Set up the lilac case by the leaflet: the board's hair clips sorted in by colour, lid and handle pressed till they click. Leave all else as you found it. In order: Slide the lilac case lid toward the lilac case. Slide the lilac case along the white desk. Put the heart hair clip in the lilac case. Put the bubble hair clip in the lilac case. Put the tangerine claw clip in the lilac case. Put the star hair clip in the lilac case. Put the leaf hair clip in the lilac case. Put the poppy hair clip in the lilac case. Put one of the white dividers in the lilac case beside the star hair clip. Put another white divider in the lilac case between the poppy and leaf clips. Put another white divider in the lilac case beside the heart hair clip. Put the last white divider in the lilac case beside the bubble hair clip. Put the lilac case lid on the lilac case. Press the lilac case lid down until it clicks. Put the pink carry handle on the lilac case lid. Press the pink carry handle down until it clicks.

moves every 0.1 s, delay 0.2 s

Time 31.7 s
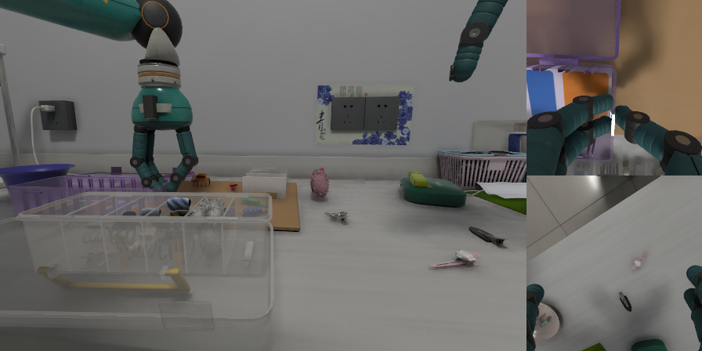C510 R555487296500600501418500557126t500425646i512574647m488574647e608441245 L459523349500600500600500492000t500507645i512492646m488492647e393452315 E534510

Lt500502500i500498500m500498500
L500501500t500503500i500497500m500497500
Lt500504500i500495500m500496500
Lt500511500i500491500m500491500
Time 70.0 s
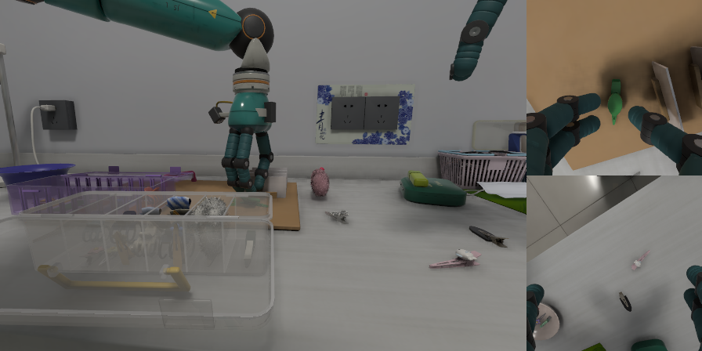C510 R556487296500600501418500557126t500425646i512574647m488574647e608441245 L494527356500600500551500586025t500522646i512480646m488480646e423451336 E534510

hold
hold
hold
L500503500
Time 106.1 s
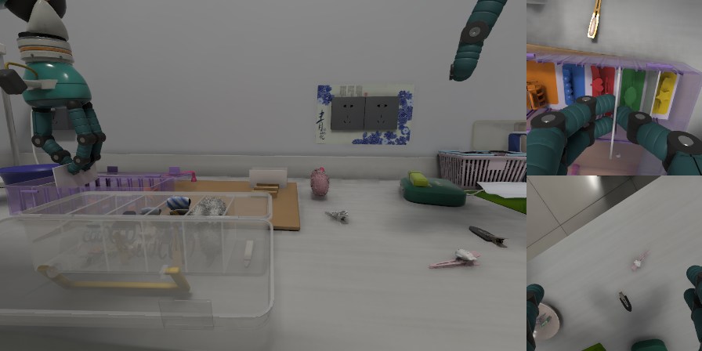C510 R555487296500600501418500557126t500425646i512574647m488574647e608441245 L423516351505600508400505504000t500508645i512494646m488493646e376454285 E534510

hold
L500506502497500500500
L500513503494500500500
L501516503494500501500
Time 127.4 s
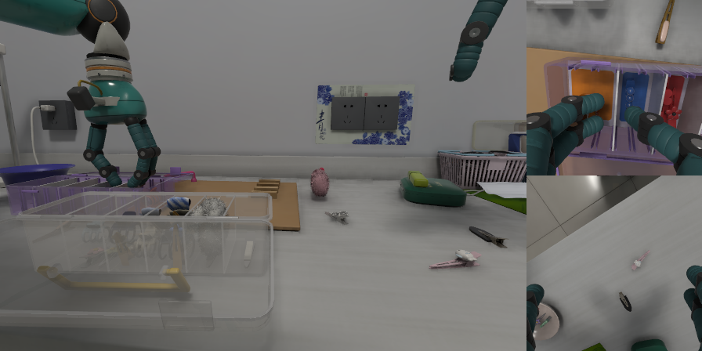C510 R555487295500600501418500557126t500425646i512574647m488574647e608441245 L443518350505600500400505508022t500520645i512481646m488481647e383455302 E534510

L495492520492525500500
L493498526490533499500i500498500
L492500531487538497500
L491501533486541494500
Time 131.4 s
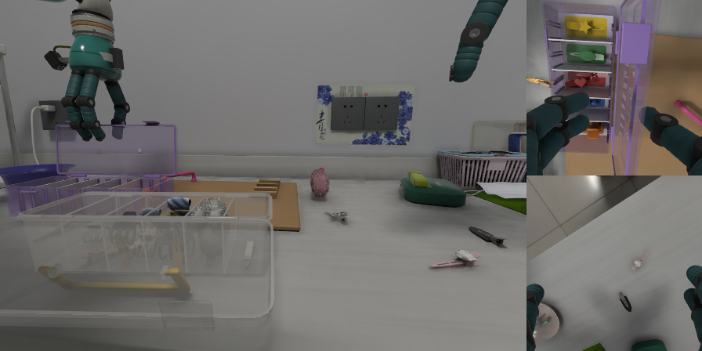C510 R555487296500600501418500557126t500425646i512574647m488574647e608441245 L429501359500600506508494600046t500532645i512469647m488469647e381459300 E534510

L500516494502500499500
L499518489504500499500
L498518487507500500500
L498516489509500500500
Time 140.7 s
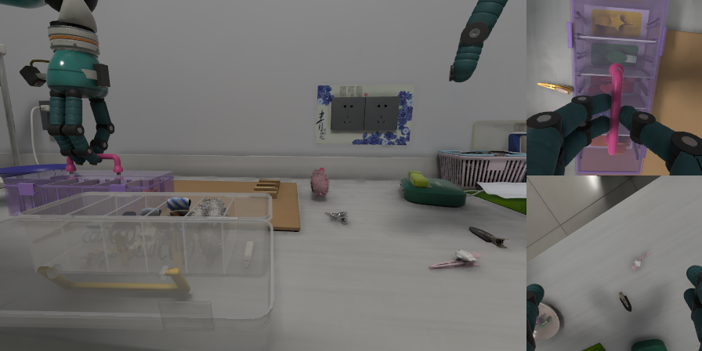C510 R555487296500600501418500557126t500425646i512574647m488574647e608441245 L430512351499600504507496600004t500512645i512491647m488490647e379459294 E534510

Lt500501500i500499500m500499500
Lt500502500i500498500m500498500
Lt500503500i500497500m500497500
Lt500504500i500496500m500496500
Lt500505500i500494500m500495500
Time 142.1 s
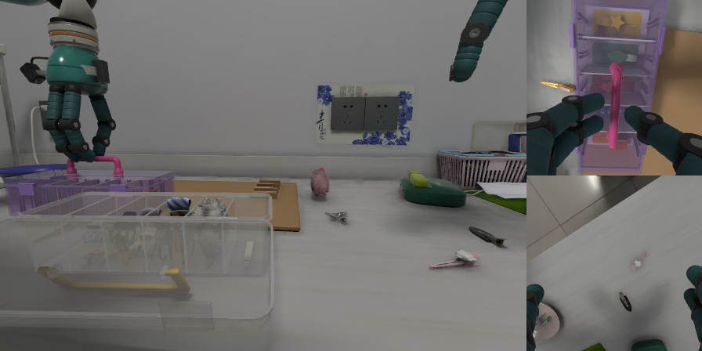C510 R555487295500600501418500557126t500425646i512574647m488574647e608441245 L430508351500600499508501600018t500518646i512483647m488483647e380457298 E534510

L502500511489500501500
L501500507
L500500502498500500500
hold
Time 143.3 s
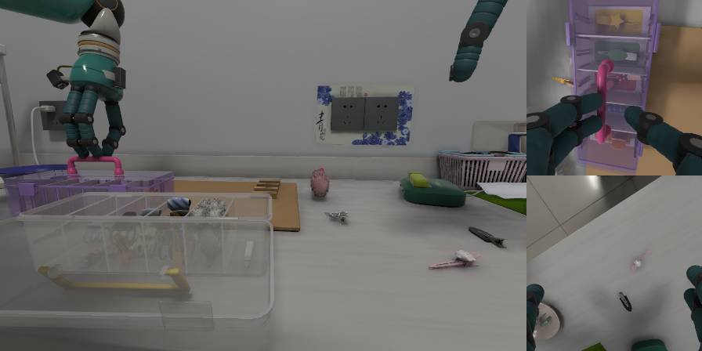C510 R558488296500600501418500557126t500425646i512574647m488574647e610442245 L433511356498598482509518598019t500518646i512482647m488482646e388456308 E534510

L499510501
hold
hold
L499511502i500503501m500503501
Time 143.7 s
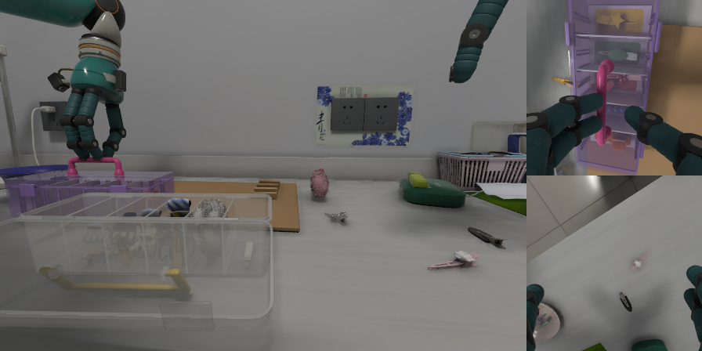C510 R558488296500600501418500557126t500425646i512574647m488574647e610443246 L433512357498598482509519598019t500518646i512482646m488482646e388456308 E534510

L499512502
L499513502
Lm500503502
Li500503501
Li500504501m500503502
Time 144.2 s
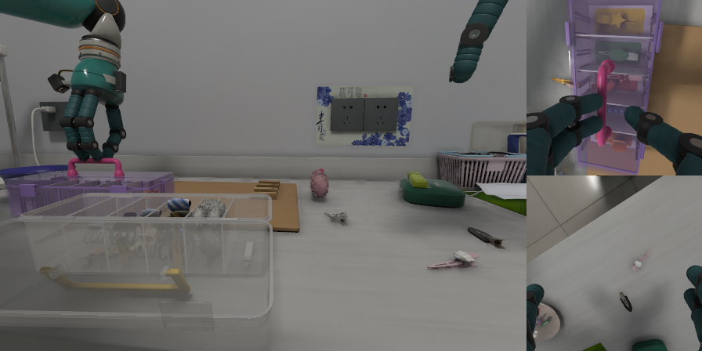C510 R558488296500600501418500557126t500425646i512574647m488574647e610443246 L433512357499598481509519598018t500518646i512482646m488483646e388456308 E534510

hold
L499513503m500503502
L499512503
L499506503i500504501
L499499502i500504501
L499495501504499500500
L499493499506500500500
L499496491511500500500m500503499
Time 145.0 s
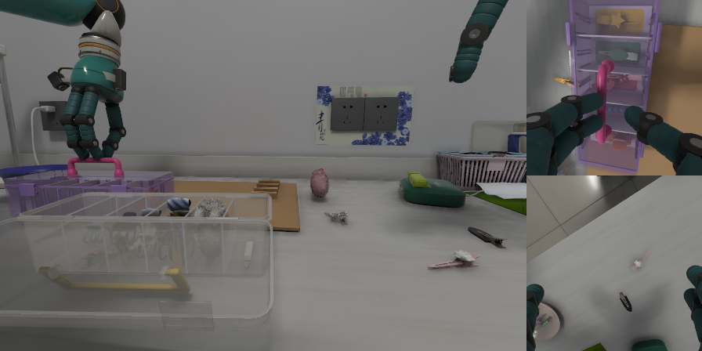C510 R558488297500600501418500557126t500425646i512574647m488574647e610443245 L433511357499598482509518598018t500518646i512483648m488483648e387456307 E534510

L499502484515500499500i500500499m500500498
L499507488511500499500i500498499m500499498
L499509495m500498499
L500508500i500498500m500498500e499504499
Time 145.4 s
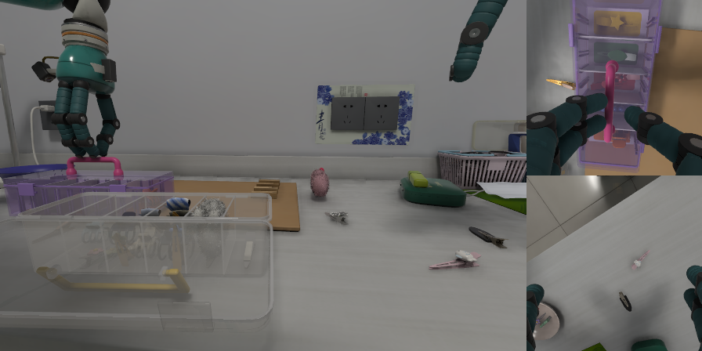C510 R558488296500600501418500557126t500425646i512574647m488574647e610442245 L432510352500600499509501600015t500518645i512486647m488485647e382459298 E534510

L500505501
L500502500i500499500
hold
hold
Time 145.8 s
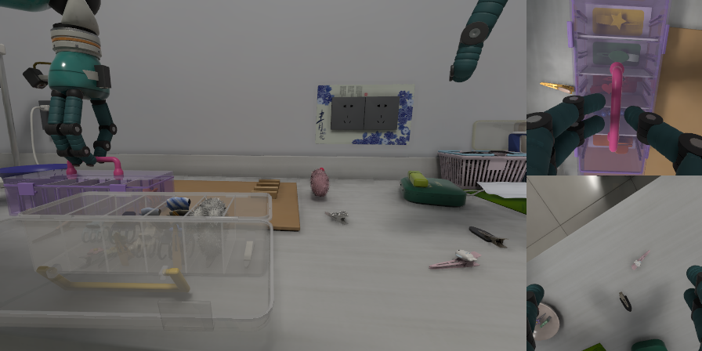C510 R555487296500600501418500557126t500425646i512574647m488574647e608441245 L430512351500600500508500600017t500518645i512484647m488484647e379459296 E534510

Lt500496500i500504500m500504500
Lt500495500i500505500m500505500
Lt500495500i500505500m500505500
Lt500495500i500505500m500505500
Lt500500499i500505500m500505500
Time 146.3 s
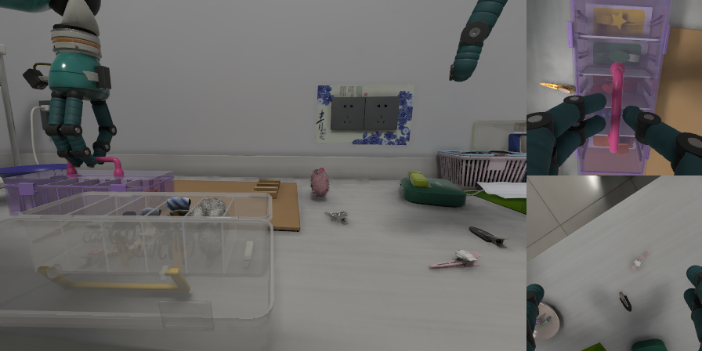C510 R555487296500600501418500557126t500425646i512574647m488574647e608441245 L430512351500600500508500600011t500515646i512486647m488487647e379459296 E534510

Lt500501500i500505500m500505500
Lt500499500i500501500m500501500
Lt500494499i500502499m500502499
Lt500490497i500504498m500504498
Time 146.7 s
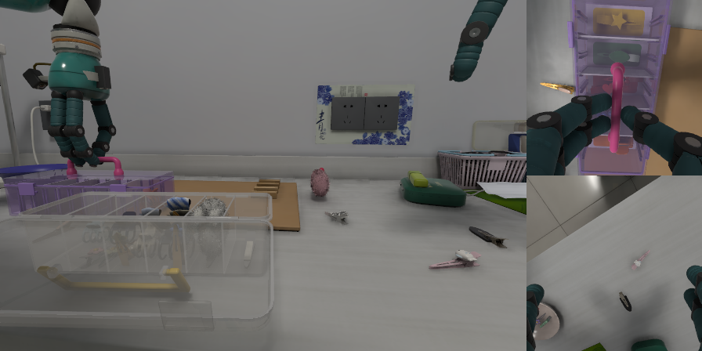C510 R555487296500600501418500557126t500425646i512574647m488574647e608441245 L430512351500600500508500600006t500513646i512490647m488490647e379459296 E534510

Lt500489496i500506497m500506497
hold
L500499500t500490496i500507497m500507497
L500498500
L500497500
L500496500
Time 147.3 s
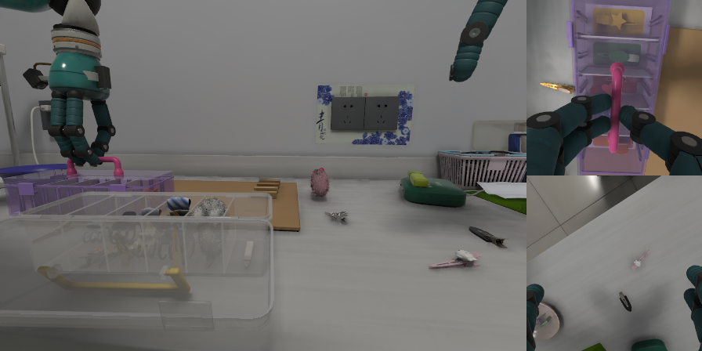C510 R555487296500600501418500557126t500425646i512574647m488574647e608441245 L430512351500600500508500600004t500512646i512490647m488491647e379459296 E534510

hold
hold
hold
L500501500
L500503500
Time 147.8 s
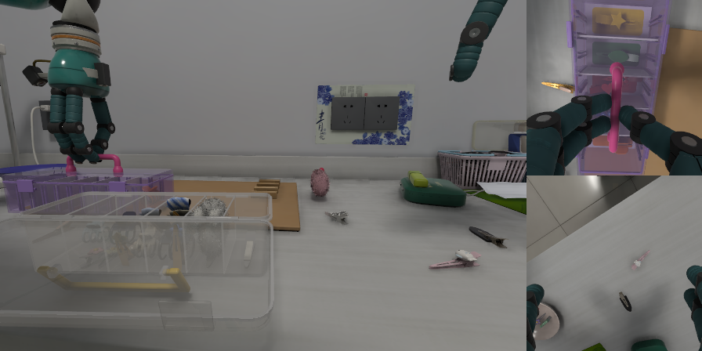C510 R555487296500600501418500557126t500425646i512574647m488574647e608441245 L430511351500600500508500600004t500512646i512490647m488491647e379459296 E534510

L500503500
L500502500t500493497i500505498m500505498
L500502500t500498499i500502499m500502499
Lt500501500i500499500m500499500
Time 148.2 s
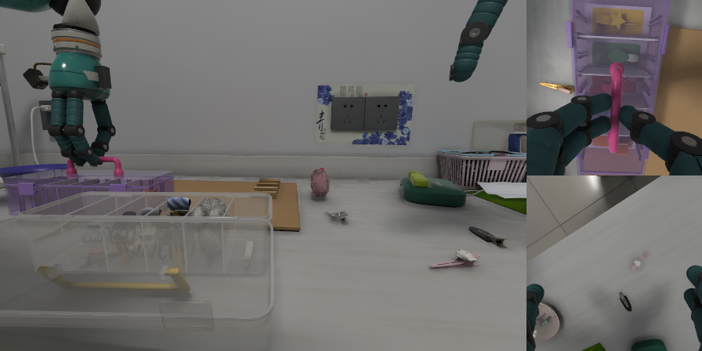C510 R555487296500600501418500557126t500425646i512574647m488574647e608441245 L430512351500600500508500600005t500512646i512490647m488490647e379459296 E534510

L500500500t500502500i500498500m500498500
L500499500t500504500i500497500m500497500
L500494500t500504500i500496500m500496500
L500488500t500511500i500488500m500488500
L500478500t500514500i500485500m500485500
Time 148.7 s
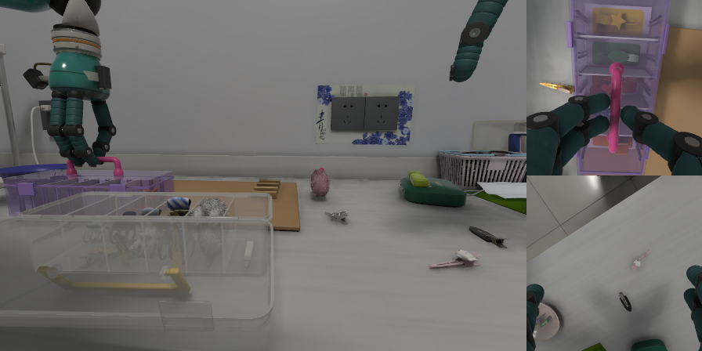C510 R555487296500600501418500557126t500425646i512574647m488574647e608441245 L430511351500600500508500600012t500516646i512487647m488487647e379458296 E534510

L500470499t500511500e502500504
L500465499e503499506
L500465500e504491505
L500471500e504486503
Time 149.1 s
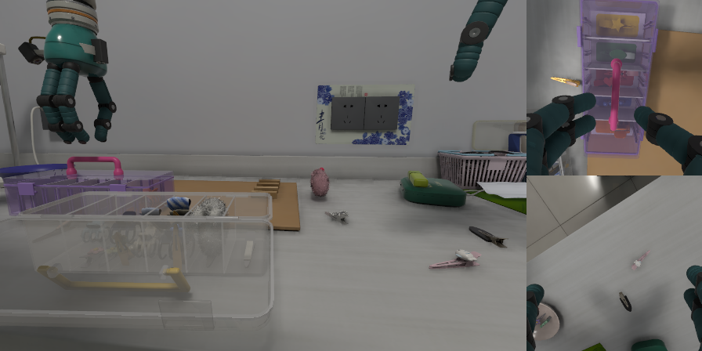C510 R555487296500600501418500557126t500425646i512574647m488574647e608441245 L430499351500600500508500600038t500528646i512473647m488473647e380458297 E534510

L500481500e503490502
L500490500e501496501
L500497500e500499500
hold
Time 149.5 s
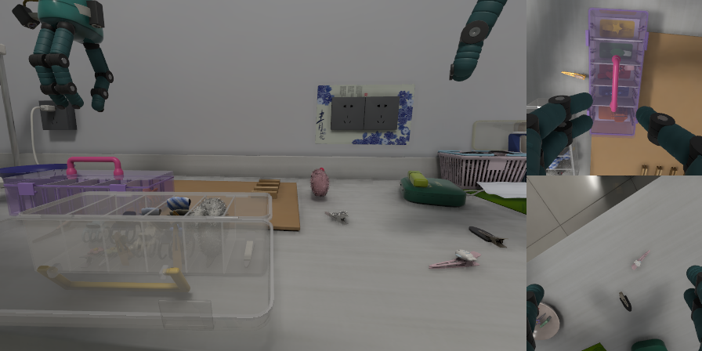C510 R555487296500600501418500557126t500425646i512574647m488574647e608441245 L430489351500600500508500600040t500529646i512472647m488472647e381454298 E534510

hold
hold
hold
hold
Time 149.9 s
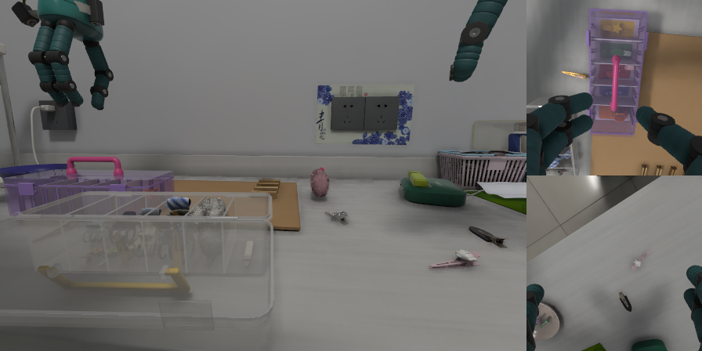C510 R555487296500600501418500557126t500425646i512574647m488574647e608441245 L430489351500600500508500600040t500529646i512472647m488472647e381454298 E534510

hold
hold
hold
hold
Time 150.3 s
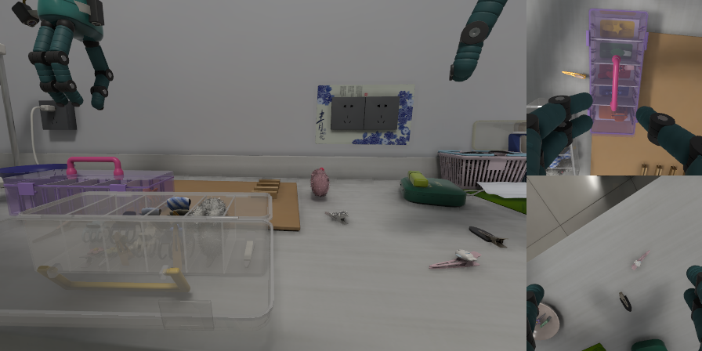C510 R555487296500600501418500557126t500425646i512574647m488574647e608441245 L430489351500600500508500600040t500529646i512472647m488472647e381454298 E534510

hold
hold
hold
hold
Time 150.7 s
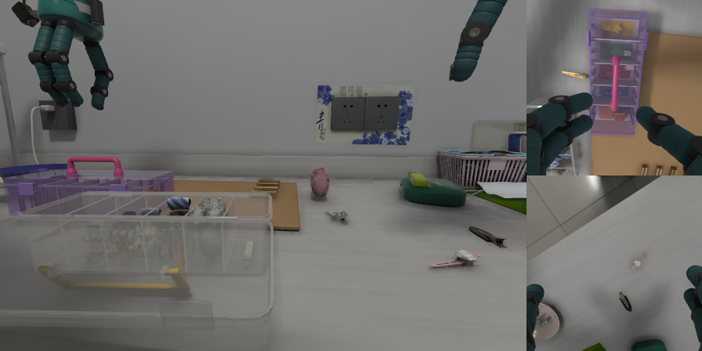C510 R555487296500600501418500557126t500425646i512574647m488574647e608441245 L430489351500600500508500600040t500529646i512472647m488472647e381454298 E534510

done
